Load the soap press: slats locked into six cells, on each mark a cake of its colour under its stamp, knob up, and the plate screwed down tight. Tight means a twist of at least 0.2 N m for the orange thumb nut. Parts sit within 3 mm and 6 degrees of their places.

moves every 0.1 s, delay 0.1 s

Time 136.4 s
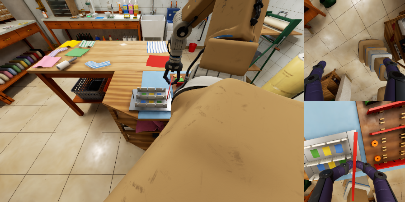C550 R524603370501600499597499478000t500492645i500508646e550490340 L385556195500600500551500586126t500575646i500426647e418479149 E440550

R482522502501485501500
R490525500500492501500
R496521499500497501500
R500512498
R501504499501500500500
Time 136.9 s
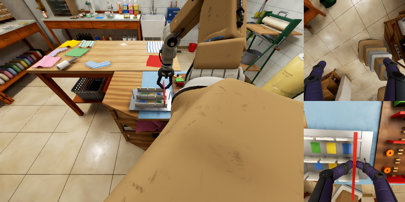C550 R517615371500600499600500497000t500492645i500508646e543499349 L385556195500600500551500586126t500575646i500426647e418479149 E440550

hold
hold
hold
R500498499499500500500
R500499498497500498500
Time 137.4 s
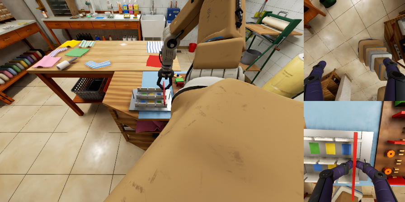C550 R517615371500600500600500497000t500492645i500508646e543499349 L385556195500600500551500586126t500575646i500426647e418479149 E440550

R500501498497500497500
R500502499497500497500
R500503499
R500504499
R500504498
